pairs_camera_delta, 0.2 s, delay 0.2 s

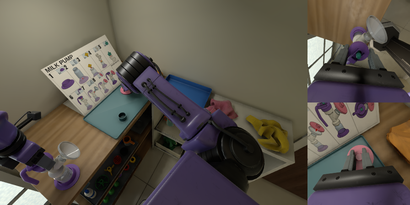R -178 -103 909, -43 3 90, 80 -45 39, 22. L -360 188 453, 0 65 76, 94 26 -22, 58. Base. Camera 1403, 0 -66 -75

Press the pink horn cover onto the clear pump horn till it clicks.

R: position x=-4 y=-19 z=-42 rotation rx=-6.9 ry=-1.7 rz=+7.6 grip=-13 | L: position x=+0 y=+2 z=+3 rotation rx=-0.2 ry=+0.1 rz=-0.1 grip=-12 | base forward=+0 left=+0 turn_left=+0.0
